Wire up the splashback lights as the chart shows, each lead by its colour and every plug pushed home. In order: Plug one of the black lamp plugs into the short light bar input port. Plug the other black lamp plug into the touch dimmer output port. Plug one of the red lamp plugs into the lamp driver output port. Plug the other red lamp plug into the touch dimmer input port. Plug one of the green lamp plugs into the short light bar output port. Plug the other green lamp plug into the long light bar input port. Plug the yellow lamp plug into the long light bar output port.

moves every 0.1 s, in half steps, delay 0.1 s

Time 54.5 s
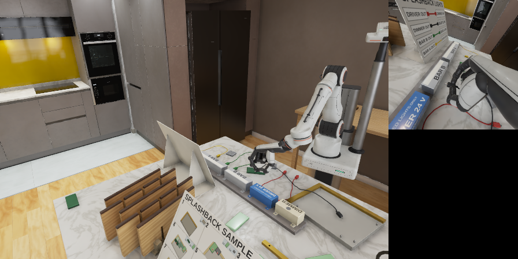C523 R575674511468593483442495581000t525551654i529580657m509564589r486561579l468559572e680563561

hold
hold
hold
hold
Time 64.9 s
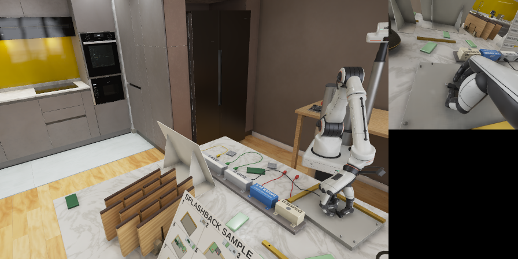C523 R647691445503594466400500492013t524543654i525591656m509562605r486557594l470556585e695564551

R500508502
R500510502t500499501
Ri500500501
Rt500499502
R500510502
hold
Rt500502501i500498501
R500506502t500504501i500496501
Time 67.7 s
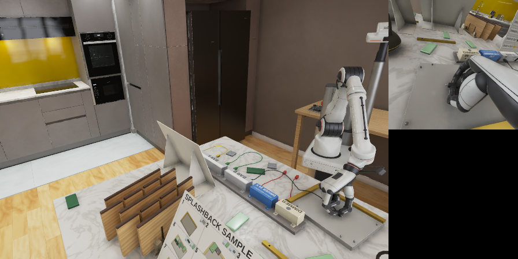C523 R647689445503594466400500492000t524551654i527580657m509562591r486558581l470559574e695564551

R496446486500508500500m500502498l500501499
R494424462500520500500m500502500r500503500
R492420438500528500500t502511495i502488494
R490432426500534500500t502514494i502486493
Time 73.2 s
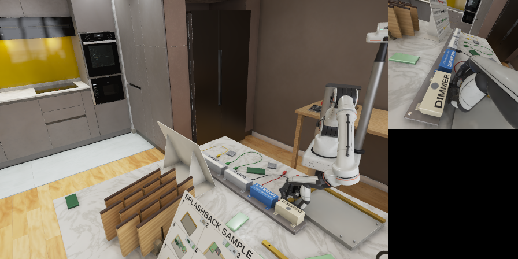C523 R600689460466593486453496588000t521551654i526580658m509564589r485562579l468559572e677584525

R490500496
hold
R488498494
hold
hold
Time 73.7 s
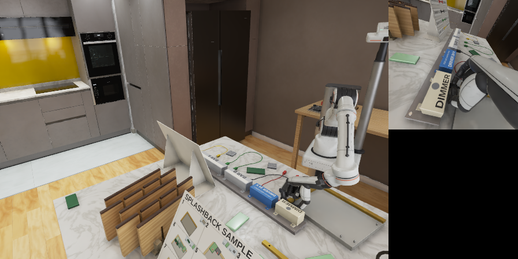C523 R599689459467593487454496589000t521551654i526580658m509564589r485562579l468559572e677585525

R488500494
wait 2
R494500498500500500500t506520490i504479487m500499502r500499501l501499501
R498500502t505509495i502491493m500498507r500497504l500500504
R500500502t504496500i499506498m499498512r500498508l500499507
Rt503491501i498511499m499501511r500498508l501497507
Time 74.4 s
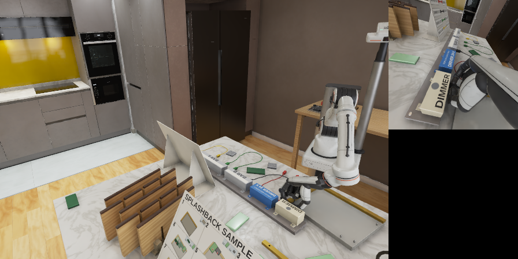C523 R600689460466593486454496589000t522551654i527580657m509563593r486559582l468559575e677584525

R500492502t503490502i498512500m500501506l501498505
R502486504m500500503r500500503l501499503
R508476506t500498500i500502500m500500502r500500503l501500502
R510468510500494500500t499501500m500500502r500500503l501500502
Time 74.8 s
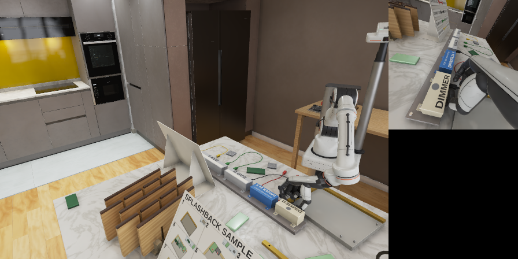C523 R600688460467593487454496589015t525541655i524592656m509563603r486558589l469556581e677584525

R510464522502476498500m500500502r500500503l501500502
R510468536504458494500i500499500m500499502r500499502l500500502
R510478546506448492500r500499502l500499502
R508486550508446490500
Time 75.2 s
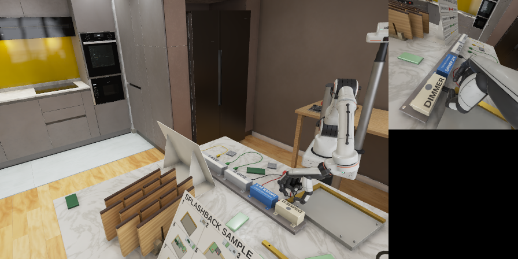C523 R602681464473594482435496576014t524542655i525592656m509562605r486558593l469556584e681575535

R506490546510446490500
R504492544510446492500l501500500
R504494542512446492500
R504496540514446494500
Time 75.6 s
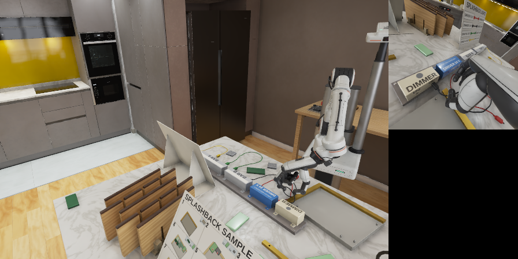C523 R604680474487597480410497543013t524542655i525591656m509562605r486557594l470555585e686565552

R504496538514446496500
R504498536512446498500
R504496536512446498500
R504498536512446498500
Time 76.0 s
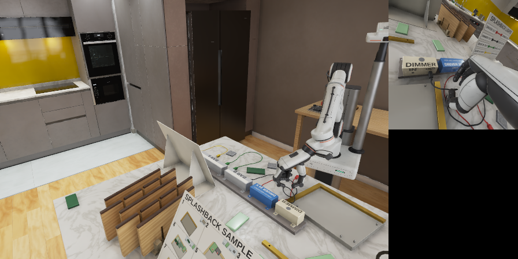C523 R606680482497599487400497502013t524542655i525591656m509562605r486557594l470555585e689561564

R504498534508448500500
R506500532506452500500
R504498526504460500500
R502498522502466500500
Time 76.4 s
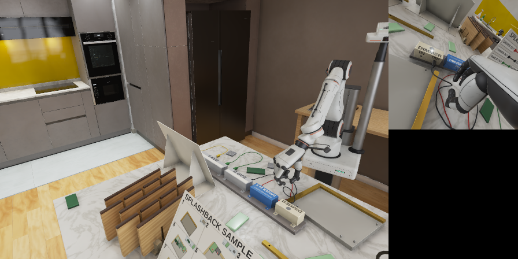C523 R607680489501600494407498464013t524542655i525591656m509562605r486557594l470555585e692559572

R502498518502472500500
R502500514500478500500
R502500514500480500500
R502500514500482500500
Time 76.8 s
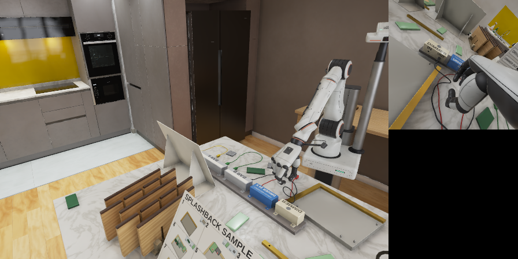C523 R607680492501600495416498446013t524542655i525591656m509562605r486557594l470555585e694558576

R502500512500482500500
R502500512500482498500
R502500512500482498500
R502500512500482500500
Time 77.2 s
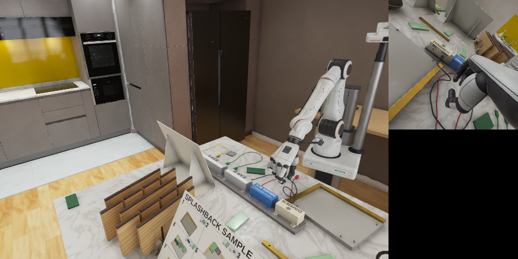C523 R607680495502600496424498435013t524542655i525591656m509562605r486557594l470555585e694558577

R504500514500478500500
R502498516498476498500
R502498518498472496500
R502500520498466496500
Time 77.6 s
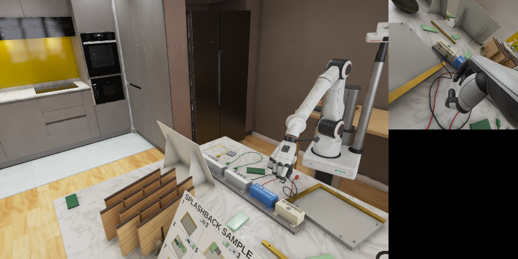C523 R608680498503600496436498423013t524542655i525591656m509562605r486557594l470555585e694558578

R502502524498460494500
R502502530496454492500
R502502534496448490500
R502502536498444488500
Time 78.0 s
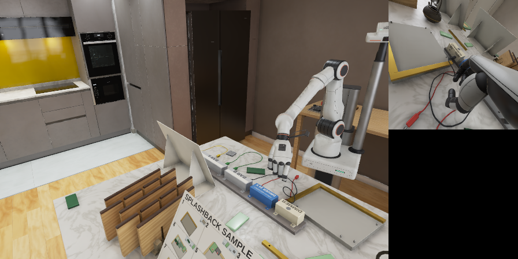C523 R609680503508600495463498407013t524542655i525591656m509562605r486557594l470555585e689559577

R502502536500444484500
R502504538502444482500
R502504538502446482500
R504504538504444482500
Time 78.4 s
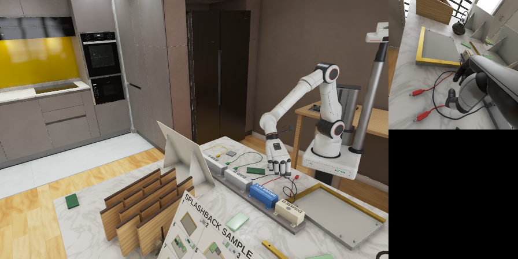C523 R610680510517598499505498400013t524542655i525591656m509562605r486557594l470555585e676562574

R504504538508444484500
R504506540510444484500
R506506544510444486500
R508508546510444488500
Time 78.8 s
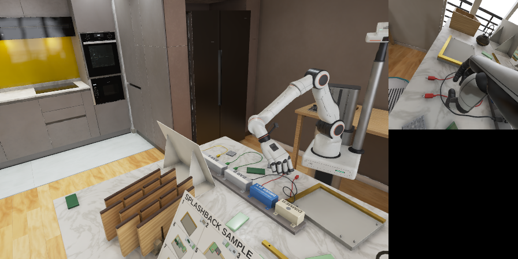C523 R611681518524597509540499408013t524542655i525591656m509562605r486557594l470555585e662569570

R510508544510450490500
R512510542510456492500
R510514530508474496500
R508516518506490498500
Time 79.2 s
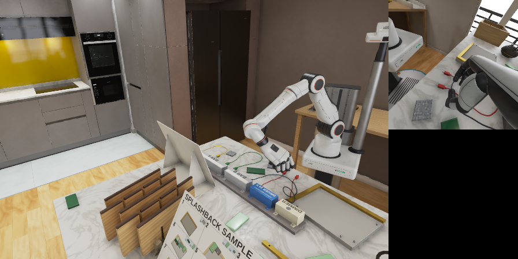C523 R613683528523595523572499431013t524542655i525591656m509562605r486557594l470555585e655573566

R506512510
hold
hold
R502498502500500500500
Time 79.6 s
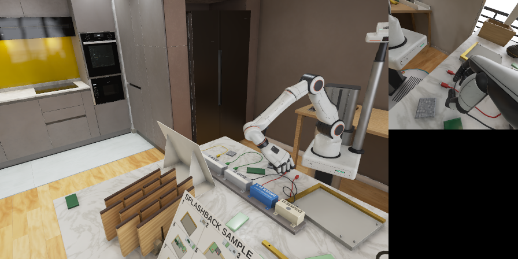C523 R613685530523594525573500432013t524542655i525591656m509562605r486557594l470555585e654574565

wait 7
R510504502
R518510506
R524518508
R528522510500498500500
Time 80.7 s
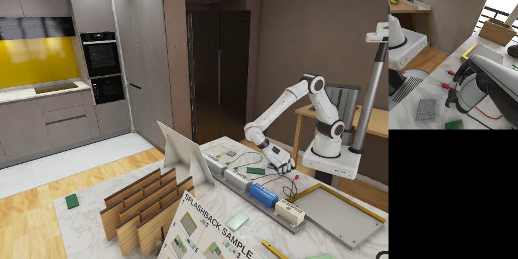C523 R615686530523594525573500432013t524542655i525591656m509562605r486557594l470555585e654574565

R526528510
R520530506
R512524504
R504516502
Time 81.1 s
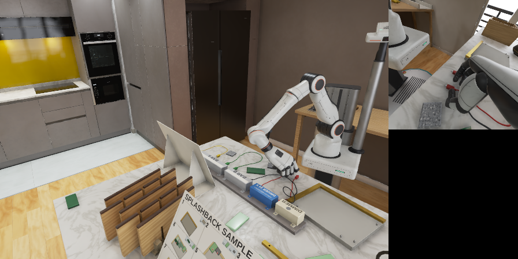C523 R620693532523594526574500433013t524542655i525591656m509562605r486557594l470555585e655574565

R500512502
R500510502
R502506502
R502504500
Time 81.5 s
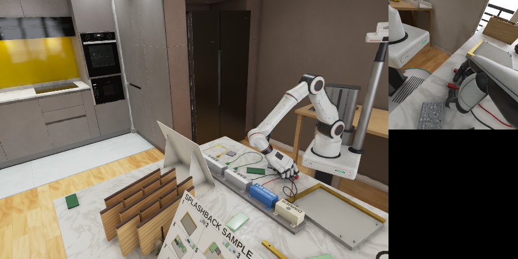C523 R620696532523594526574500433013t524542655i525591656m509562605r486557594l470555585e654575564

R502504500
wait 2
Rt500504501i500496501
Rt500504500
Ri500496500
Rt499503500i500495500
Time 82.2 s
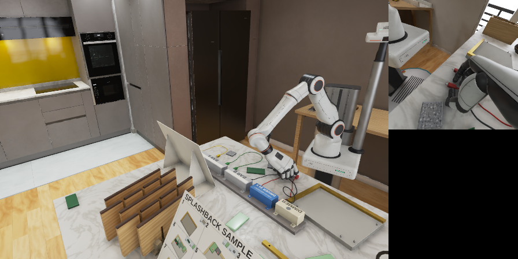C523 R620696532523594525574500433009t525545655i525589656m509562605r486557594l470555585e654575564

hold
Ri500496501
Rt499503500i500496500
Ri501495500
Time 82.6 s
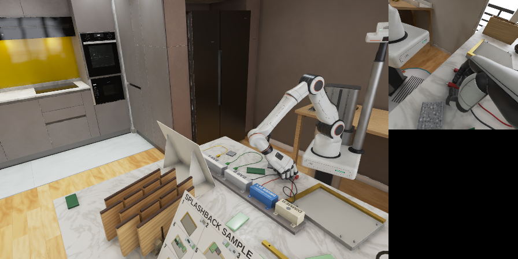C523 R620696532523594525574500433004t525547654i525584656m509562605r486557594l470555585e654575564

Rt500503500i501495500
Rt500502499i500497499
Rt501511495i502490494m500500497r500500497l500501497
Rt502519491i503483490m500499495r500500496l501500496
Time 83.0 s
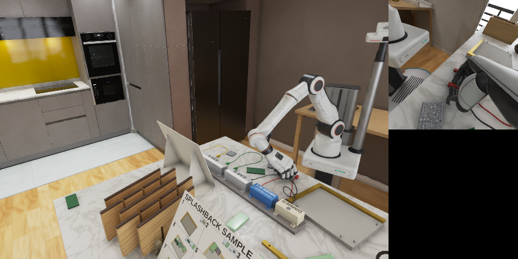C523 R620696532523594525574500433001t525549654i526581657m509562605r486557594l470555585e654575564

Rt503520490i504481489r500500496l501501496
R502498500t502521490i504480489m500500495r500500496l501501496
R502494502m500500495r500500496
R502488502t503520490i504481489r500501496l500501497
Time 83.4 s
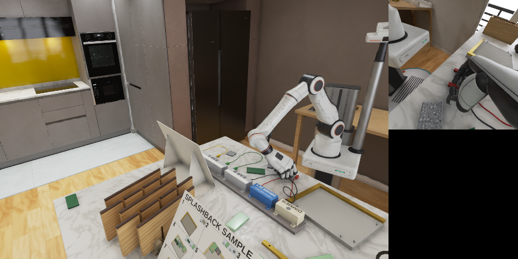C523 R620696532523594526574500433000t525550654i526580656m509561600r486557589l470557580e654575564

R502476502t502515493i502485491m500500496r500501496l500501497
R502464502t502511496i501489494m500500496r500501496l500501497
R496454490506504504500t502510496i502490495m500500496r500501496l500501497
R484450472518514508500t502509496i502491495m500500496r500501496l500501497
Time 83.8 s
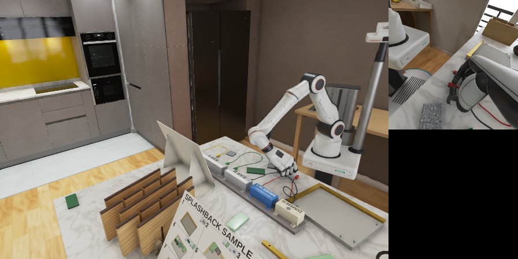C523 R621692532523594525574500433000t524550654i526580657m509561594r486558584l470558576e656573565

R478458460530524510500t502512495i502489494m500501497l500501497
R480478460538530514500t503514494i503487492m500502498r499502498
R484492466540536518500t503516493i503485491m500502499
R486498472538538520500t503519491i504481489r499502499
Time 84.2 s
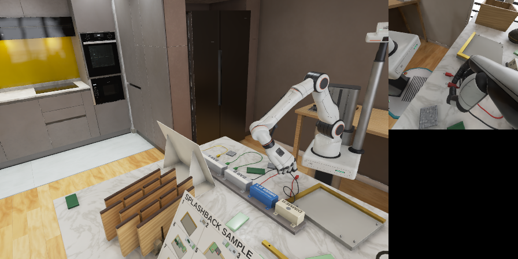C523 R616683526522589540562520424000t524551654i526580657m509562590r486559580l469559572e659572562

R488500476534540520500t503521490i504479488
R488500478534540522500t503523489i505478487
R490500482532542522500
R490500482530542524500
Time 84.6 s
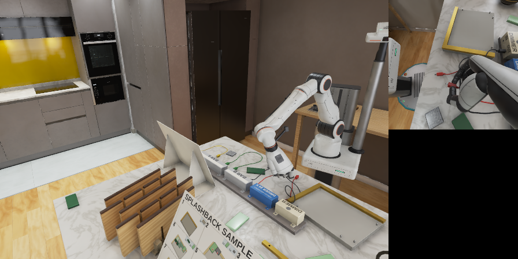C523 R613683521525578558533549420000t524551654i526580657m509564589r486561579l469559572e660572558

R488500484528542524500
R488500484528544524500
R488500486526544526500
R488500486524544526500
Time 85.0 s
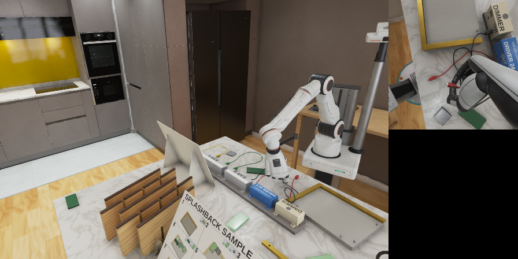C523 R611683518535568565497570429000t524551654i526580657m509564589r486561579l469559572e661573555

R488498486522546526500
R488498488520546528500
R488498488518544528500
R488498486514544530500
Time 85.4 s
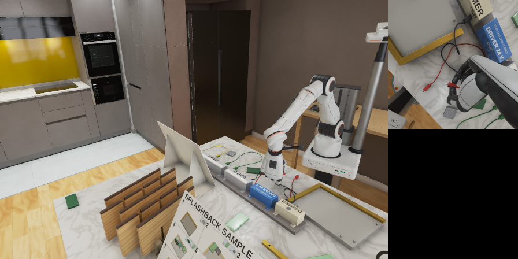C523 R609683514545564562461577449000t524551654i526580657m509564589r486561579l469559572e663573552

R486498484512546530500
R488496484508546532500
R488496486506546532500
R490494486506544532500
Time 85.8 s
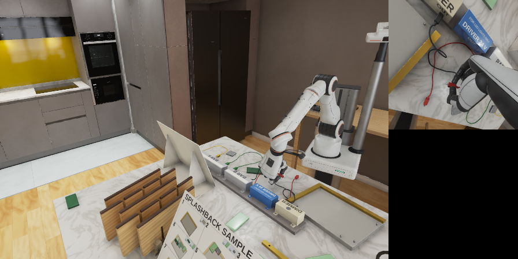C523 R606683511551568553435571472000t524551654i526580657m509564589r486561579l469559572e665572551

R488496486504544532500
R490496486500546534500
R492496488496546536500
R494494490494544536500
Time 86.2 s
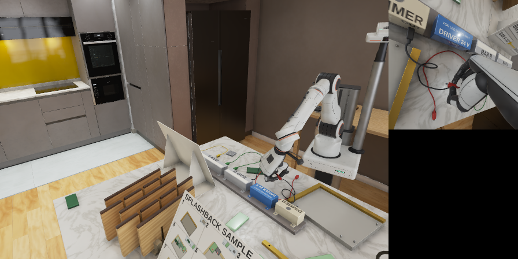C523 R603683506549580536414550505000t524551654i526580657m509564589r486561579l469559572e668571552

R496496490492544534500
R496496492492544534500
R498496492490544536500
R498496490488542536500
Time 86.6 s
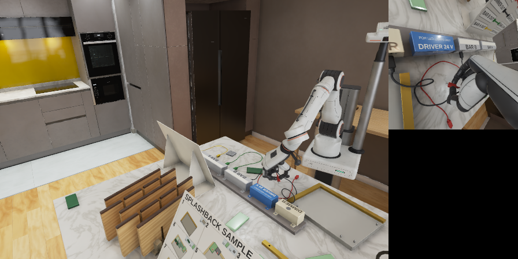C523 R601683503535592516410528534000t524551654i526580657m509564589r486561579l469559572e674568554

R498498490486542536500
R496498488486542536500
R496500486484540536500
R496502484482540536500
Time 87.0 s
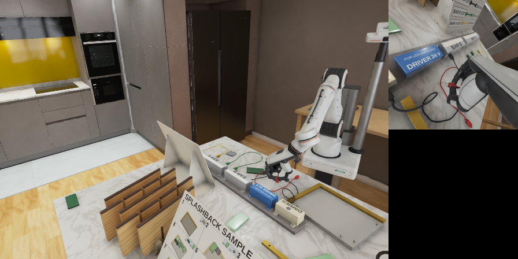C523 R599683499511599499420509560000t524551654i526580657m509564589r486561579l469559572e679566555

R492504478480540536500
R486504470480538536500
R480512466482530528500
R474522462488518518500
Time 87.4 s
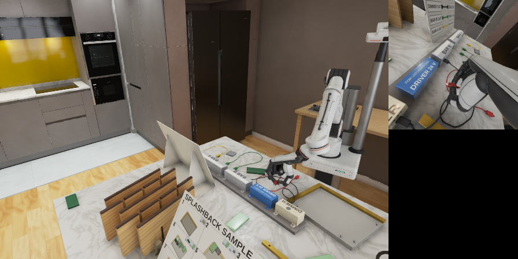C523 R595683493481597486440500580000t524551654i526580657m509564589r486561579l469559572e680567551

R474526468494508510500
R482524482
R492514496
hold
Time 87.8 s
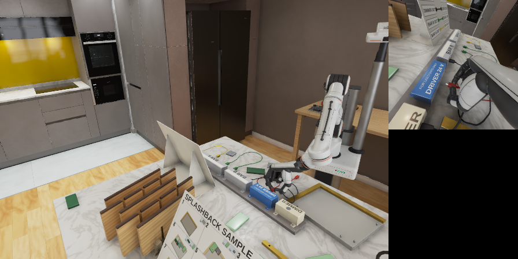C523 R590689486471594483448500585000t524551654i526580657m509564589r486561579l469559572e676572543

R500498502t504521489i505479487
Rt503517492i504483490m500501498r500501499l500501499
Rt502513494i503487493m500501497r500502498
Rt502511496i501488494m500501499r500501499
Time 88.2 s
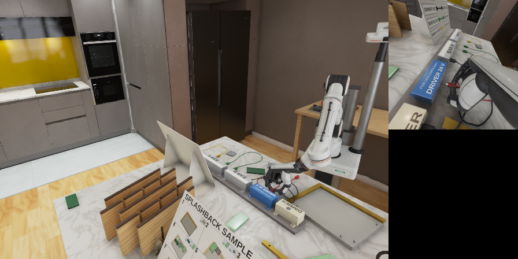C523 R589689486471594482448500585000t524551654i527580657m509564589r486561579l469560572e676572543

hold
Rl501499501
hold
hold
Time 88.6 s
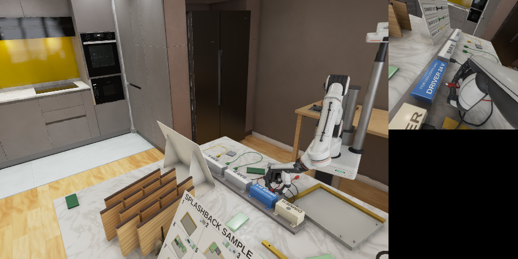C523 R589689486471594482447500585000t524551655i526580657m509565588r486562578l468560571e676572543

R496498498502504500500t502511495m500499501r500500501
R490498494502506500500
R488498492504508502500t502512494
R488498494504506502500t502511495
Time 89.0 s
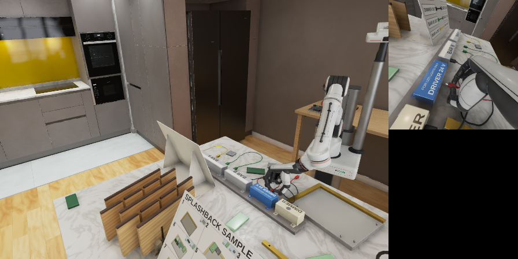C523 R588689486471594484449499586000t524551655i526580657m509564588r486562579l469560572e675573541

R492498496502504500500t502512494
R494498498500502500500t502512495
R494498498t502511495
R494498498
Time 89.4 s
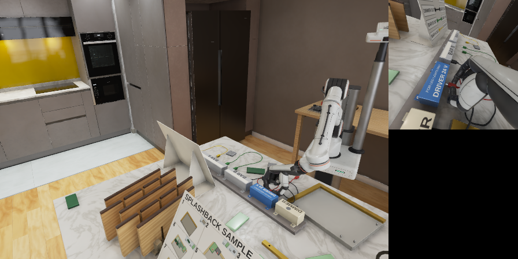C523 R586689484470594487453497588000t524551655i526580657m509564588r486562579l469560572e673575539

R494498498
Rt503512494
R494500498t504515494i503485492
R494498496t504517492i503483490
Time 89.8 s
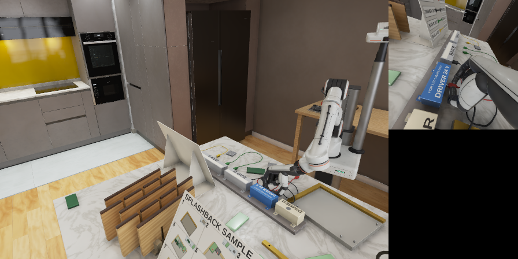C523 R585689483470594487452497588000t523551654i526580657m509564588r486562579l469560572e673576538

R494498496500502500500t504519491i504481489
R494498496t505521489i505479487
R494500496500502500500t506523488i505477485
R494498496i505477486
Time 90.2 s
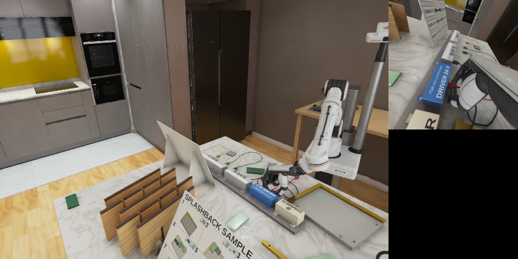C523 R584689483469594487453497588000t522551654i526580657m509564588r486562579l469560572e672577538

R494498496
R492498494
hold
R492498494
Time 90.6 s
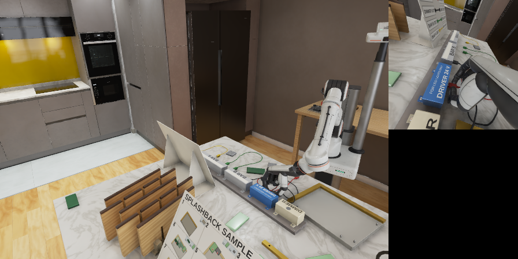C523 R584689483469594487454497589000t522551654i526580657m509564588r486562579l469560572e672577537

R490498494
hold
R490498492
hold
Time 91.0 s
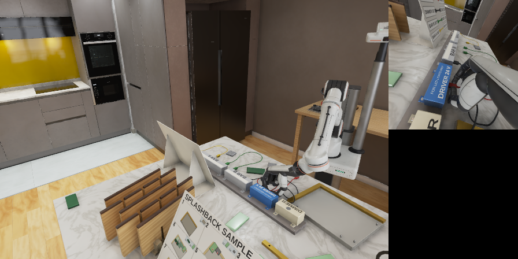C523 R584689482469594487454497589000t522551654i526580657m509564588r486562579l469560572e672577537

R492498496
R492498496500500500500
R490498494
hold
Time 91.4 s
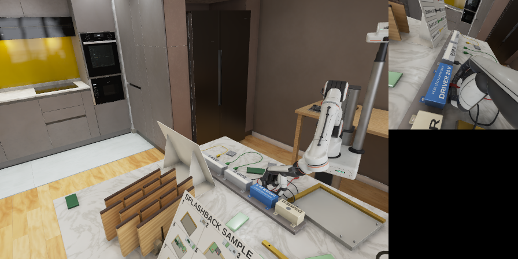C523 R583689482469594488454497589000t522551654i526580657m509564588r486562579l469560572e671578537

R490498494
R488498492
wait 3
R496498498500500500500t503512495i502488494
R500498500t501500500i500499500
R500498502t500499500i500501500
